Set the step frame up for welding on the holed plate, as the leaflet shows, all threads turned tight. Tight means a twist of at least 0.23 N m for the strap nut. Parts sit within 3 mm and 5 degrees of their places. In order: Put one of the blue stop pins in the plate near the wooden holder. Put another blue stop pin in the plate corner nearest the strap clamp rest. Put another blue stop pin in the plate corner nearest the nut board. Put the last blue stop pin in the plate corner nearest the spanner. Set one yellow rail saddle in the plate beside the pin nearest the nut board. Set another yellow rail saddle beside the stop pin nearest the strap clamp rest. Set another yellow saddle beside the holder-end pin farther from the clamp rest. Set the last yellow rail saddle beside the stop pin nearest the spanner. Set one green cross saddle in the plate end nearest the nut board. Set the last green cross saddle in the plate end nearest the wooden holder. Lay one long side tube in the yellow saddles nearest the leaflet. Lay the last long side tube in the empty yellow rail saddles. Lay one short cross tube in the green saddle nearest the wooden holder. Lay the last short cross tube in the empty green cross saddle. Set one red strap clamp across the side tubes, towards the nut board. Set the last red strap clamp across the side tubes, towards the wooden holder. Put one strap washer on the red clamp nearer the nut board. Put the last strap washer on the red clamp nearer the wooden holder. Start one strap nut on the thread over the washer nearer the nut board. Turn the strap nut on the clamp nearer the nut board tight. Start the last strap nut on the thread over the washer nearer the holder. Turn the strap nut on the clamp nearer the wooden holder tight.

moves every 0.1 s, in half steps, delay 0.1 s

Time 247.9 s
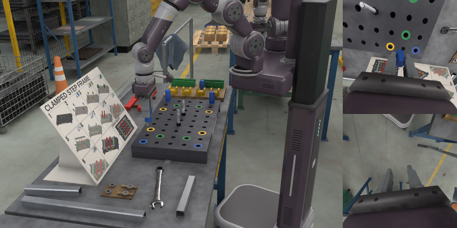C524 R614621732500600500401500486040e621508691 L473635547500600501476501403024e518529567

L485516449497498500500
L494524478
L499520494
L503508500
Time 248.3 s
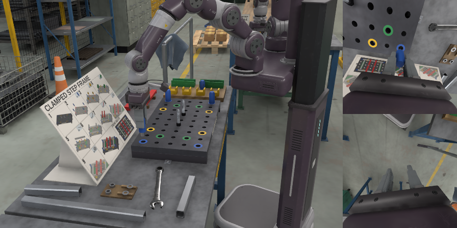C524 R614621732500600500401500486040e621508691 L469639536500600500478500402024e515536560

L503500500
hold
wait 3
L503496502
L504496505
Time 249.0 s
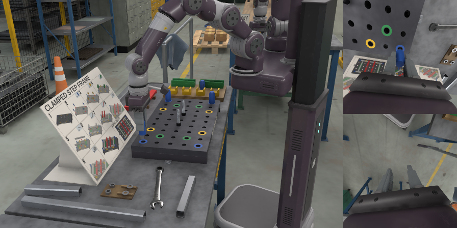C524 R614621732500600500401500486040e621508691 L469641535500600500478500402024e514537560

hold
hold
hold
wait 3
L504504498499500502500
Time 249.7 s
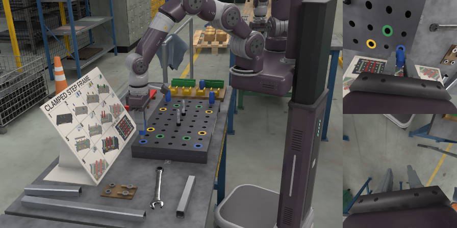C524 R614621732500600500401500486040e621508691 L470641536500600500478500402024e514537560

L504510495
L502514497
L501516498497500500500
L502516501
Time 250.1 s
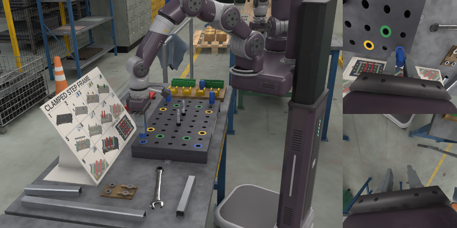C524 R614621732500600500401500486040e621508691 L470644535499600499478499402024e514538559

L502518501
L503516500
L503512500
hold
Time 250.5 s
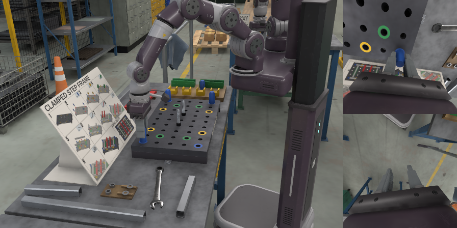C524 R614621732500600500401500486040e621508691 L470648535499600499478498402024e512541559

hold
L502500501500500500516
hold
hold
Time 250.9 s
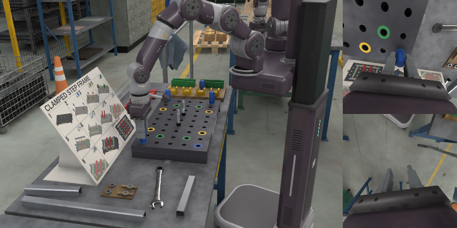C524 R615621732500600500401500486040e621508691 L470649535499600499478499402039e512541559

hold
L502496501
L502488501
L503476500
L503458500
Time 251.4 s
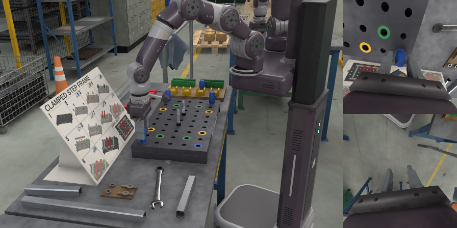C524 R614621732500600500401500486040e621508691 L470648535499600499478498402040e512541559

L503446502
L508438516503500500500
L513440532504500498500
L528466560
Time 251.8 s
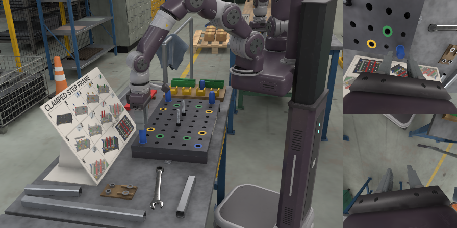C524 R614621732500600500401500486040e621508691 L470637536499600499478499402040e516534561

L539492589
Re500502500 L545502601e513460550
L547504602
L547506602
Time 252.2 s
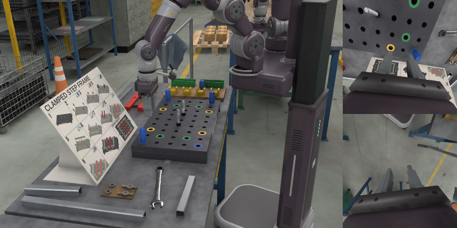C524 R615621732500600500401500486040e621508691 L478634553500600500478500402040e520525570

L548508603
L547506602
L547504602
L545504601501500498500
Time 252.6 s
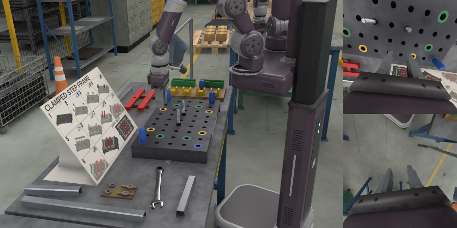C524 R615621732500600500401500486040e621508691 L487635575499600500478499403040e524519582

L545506601
L547508602
L545506601
L545506601
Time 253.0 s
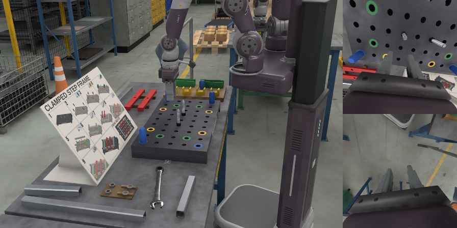C524 R615621732500600500401500486040e621508691 L497637597500600499478499402040e527517595

L546506599
L547506602
L547506602
L545506601
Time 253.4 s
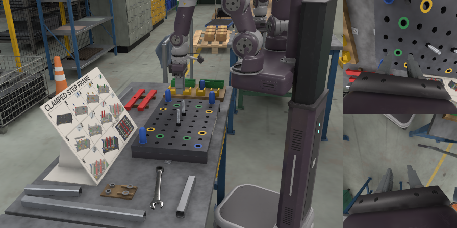C524 R615621732500600500401500486040e621508691 L507638620500600499478499403040e531517609

L545508601
L545508601501500498500
L544506602
L545506603503500500500
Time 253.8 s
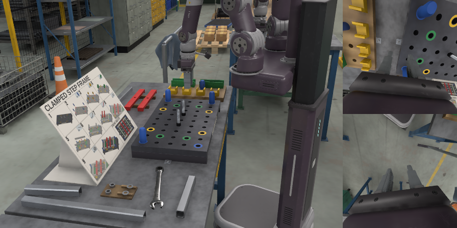C524 R615621732500600500401500486040e621508691 L516640641500600499478499403040e537519623

L545508601
L545508601
L544506598
L539506589
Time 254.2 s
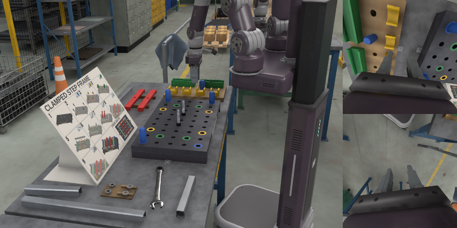C524 R615621732500600500401500486040e621508691 L526642664499600499478499403040e544524635

L534504575
L524504555
L517502538
L510500520
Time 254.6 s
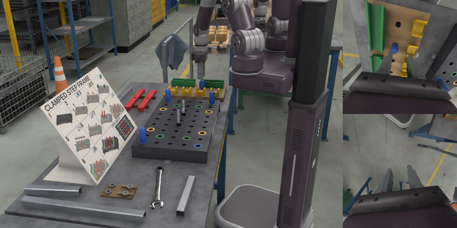C524 R615621733500600500401500486040e621508691 L533643680500600499478499402040e549528644

L506500509
hold
hold
hold
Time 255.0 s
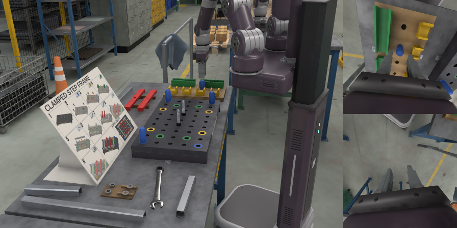C524 R615621732500600500401500486040e621508691 L535643683500600500478500403040e549529645

hold
hold
L499498494
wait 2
L500500497
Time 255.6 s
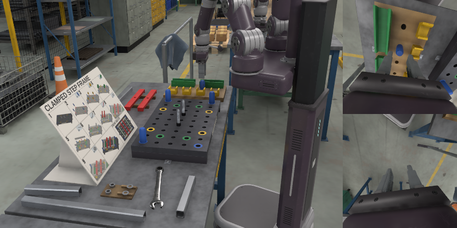C524 R615621732500600500401500486040e621508691 L535643683500600500478500402040e549529645

hold
hold
L500504497
L500512497
L501524498
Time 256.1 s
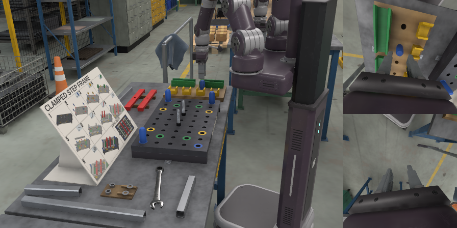C524 R615621732500600500401500486040e621508691 L535644683500600500478500402040e549530646

L501534498
L501540498
L501540496
L501532496
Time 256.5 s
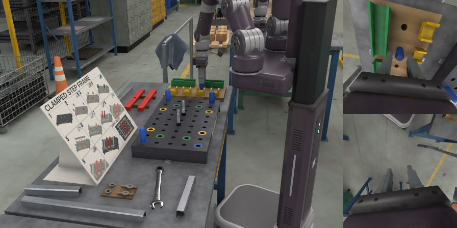C524 R615621732500600500401500486040e621508691 L535651683500600500478500402040e548535649

L500520497
hold
hold
hold
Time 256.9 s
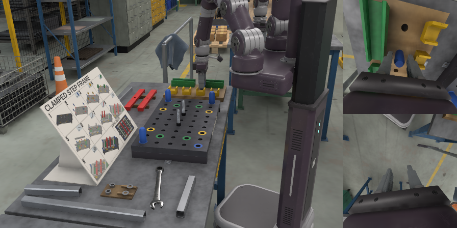C524 R615621733500600500401500486040e621508691 L535656683500600500478500402040e547538651

L501500498502500501481
hold
hold
hold
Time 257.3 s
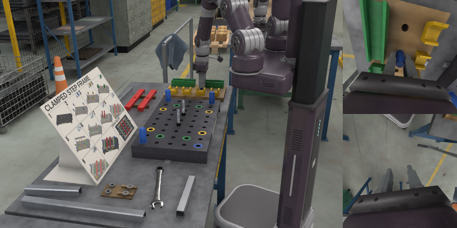C524 R615621732500600500401500486040e621508691 L535656683500600501478501403024e547538651

L500494497500500500490
L500490497500500500490
L500478497500500500490
L501466498
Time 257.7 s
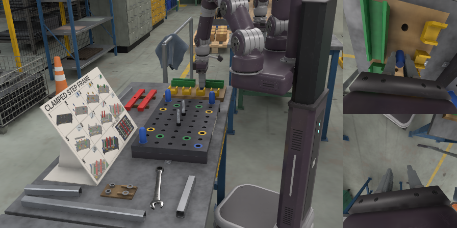C524 R615621733500600500401500486040e621508691 L535655683500600501478500403024e547538651

L501456498
L500452497
L500460497
L501472498
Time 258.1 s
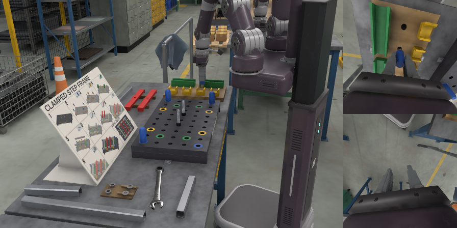C524 R615621732500600500401500486040e621508691 L535646683499600501478500403024e549532647

L501484498
hold
hold
L497494490500498500500
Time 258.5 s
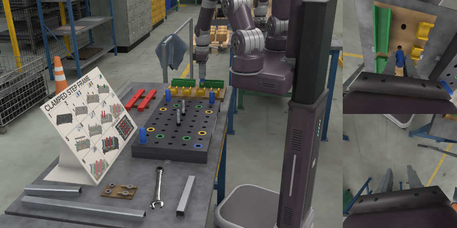C524 R615621733500600500401500486040e621508691 L535644683499600500478500403024e549530645

L493488480500496500500
L486478465500492500500
L480470450500490500500
L474464431500486500500
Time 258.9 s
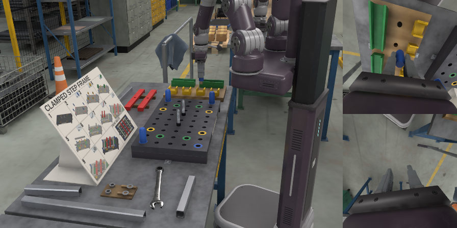C524 R615621733500600500401500486040e621508691 L532641678500600501482500402024e549527642

L469458417500482500500
L465454409499480502500
L466454402497480500500
L471460399497480500500
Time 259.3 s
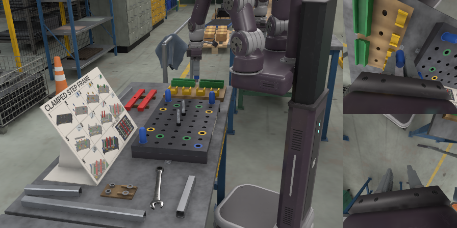C524 R615621732500600500401499486040e621508691 L525632660499600501495501400024e547518629

L475466397497480500500
L480470393497478500500
L484476391497478500500
L489482390499480502500
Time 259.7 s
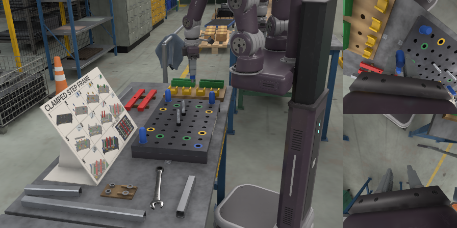C524 R615621732500600500401499486040e621508691 L520625637500600501511501401024e548511613

L493488388499480502500
L496492388497480500500
L499496387497480500500e519496452
L501498388497480500500e518498456
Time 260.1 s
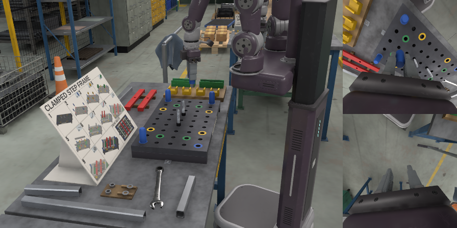C524 R615621732500600500401499486040e621508691 L518623613499600501526501403024e551507600

L503498388497480500500e513500462
L502498387496480499500e506500465
Re499498504 L501498388497480498500
L501498388498480499500
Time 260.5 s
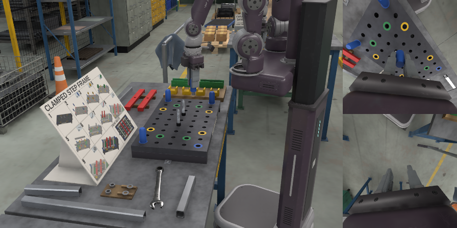C524 R615621732499600500401499486040e621508691 L518623589499600501540501409024e554507591

L501500388497480500500
L501500388496480499500
L502498387497480500500
L502498387497480500500
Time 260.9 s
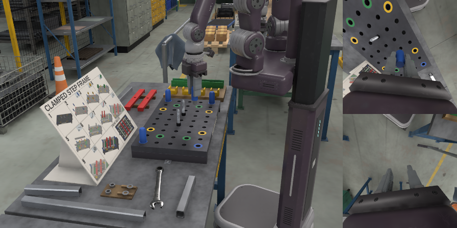C524 R615621732500600500401499486040e621508691 L518623565499600501554501416024e551507582

L501498388496480499500
L498500389497480498500
L499504390498480499500
L501520401497482500500
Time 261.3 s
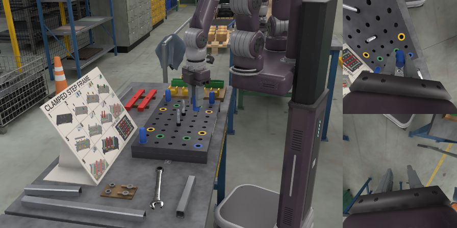C524 R615621732500600500401499486040e621508691 L518624541500600501566501425024e548510570

L502538417497486500500
L500554443497490500500
L501562466497494500500
L501552486
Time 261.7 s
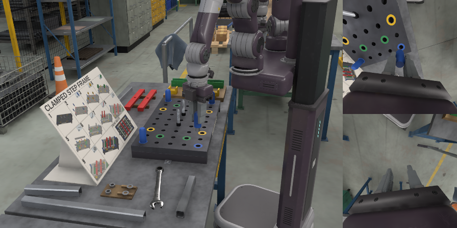C524 R615621732500600500401499486040e621508691 L519633525499600500573500432024e544517557

L500536497
L500520500500500500500
L502508501
L502502501
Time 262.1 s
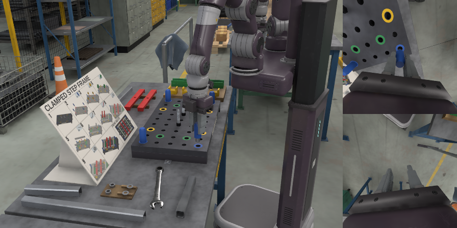C524 R615621732500600500401500486040e621508691 L518640524500600499573500432024e540523551

hold
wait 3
L500496503
L501496506
hold
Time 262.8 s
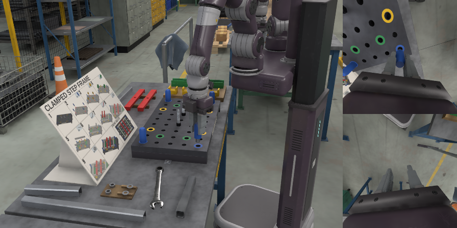C524 R615621732500600500401500486040e621508691 L518641524499600500573500432024e540523551

hold
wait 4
L502506501
L503514500
L501518498
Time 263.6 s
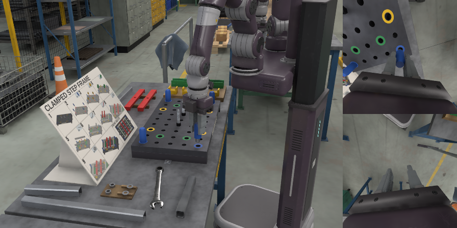C524 R615621732500600500401500486040e621508691 L519642524499600500573500432024e539524551

L501518498
L502518501
L502518501
L502516501
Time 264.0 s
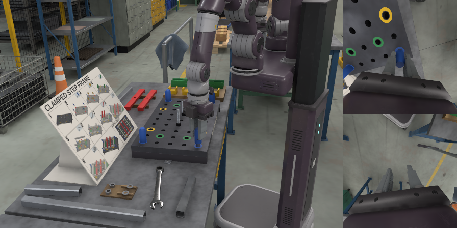C524 R615621732500600500401500486040e621508691 L519646524500600500573500432024e538527548

L502512501
L502506501
hold
hold
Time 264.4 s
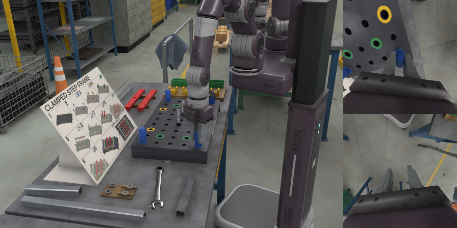C524 R615621732500600500401500486040e621508691 L519649524499600500573500432024e537529547

hold
L500498500
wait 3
L502498501500500500516
hold
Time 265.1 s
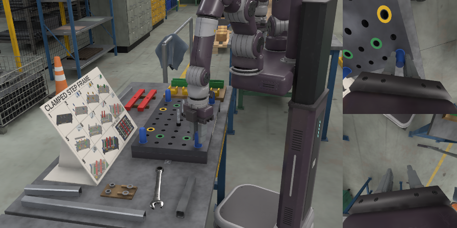C524 R615621732500600500401500486040e621508691 L519649524499600500573500432025e537529547

hold
hold
L500496500
L500488500
L499474502
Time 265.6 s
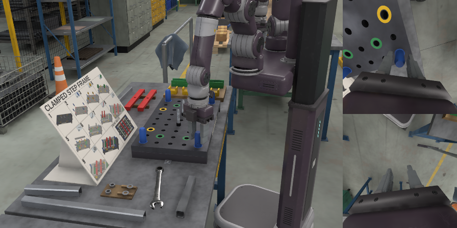C524 R615621732500600500401500486040e621508691 L519649524500600500573500432040e537529547

L500456503
L501444508
L503438522501498498500
L504446545501494498500
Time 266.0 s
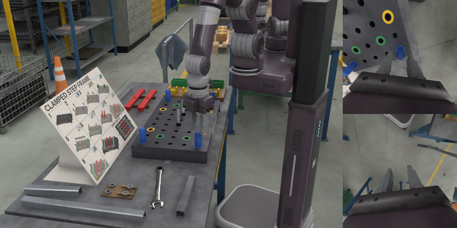C524 R615621732500600500401500486040e621508691 L519639525499600499573500432040e540523552

L508472580501492498500
L511494603502490501503
L511502610502488501500
L511502613501488498500
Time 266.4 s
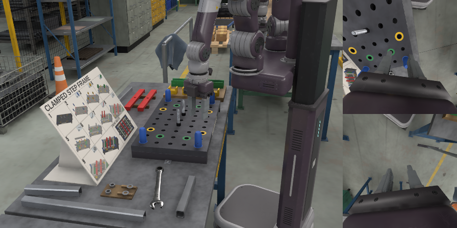C524 R615621732500600500401500486040e621508691 L520634543499600499578500437043e543515563

L511502613501488498500
L511502613503488500500
L511504613503488500500e506492559
Re501502496 L512504611503488500504e514498562
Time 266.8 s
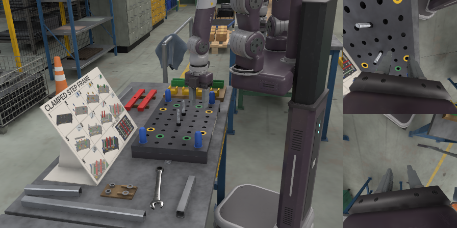C524 R615621732500600500401500486040e621508691 L522634567500600499583499445043e544512576

L512502611502488501500
L511502613502490501505
L509502612503490500500
L511504613503488500500
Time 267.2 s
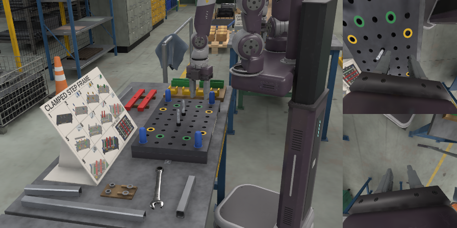C524 R615621732500600500401500486040e621508691 L525635592500600498588500452048e546512590

L509504612503488500500
L511504613503488500500
L513504614506488499500
L511502613506488499504
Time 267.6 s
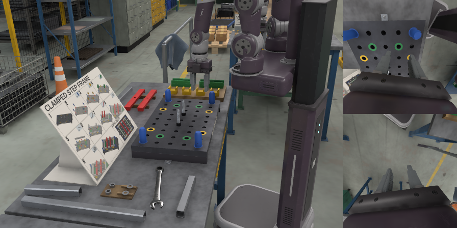C524 R615621732500600500401500486040e621508691 L527636616499600498592500460048e546513604

L510502614503488500500
L510504614503488500500
L511504613503488500500
L511504613503488500500
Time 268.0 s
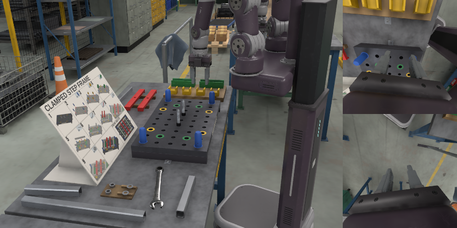C524 R615621732500600500401500486040e621508691 L529636640499600499595500469052e547516617

L511504610503488500500
L509512602504490498503
L508530580504492498500
L505542554503494500500
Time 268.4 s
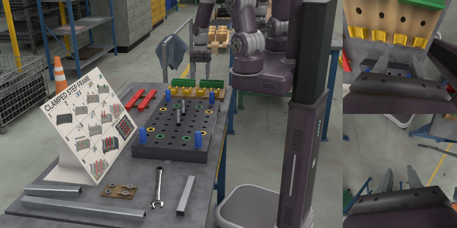C524 R615621732500600500401500486040e621508691 L531639663500600499597500476055e548521631

L503542527
L501532508
L500520500
L501508498
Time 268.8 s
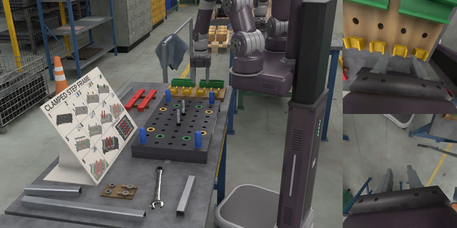C524 R615621733500600500401500486040e621508691 L532646669500600500598500478055e547528639

L501502498
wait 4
L500498497
L499498494
hold
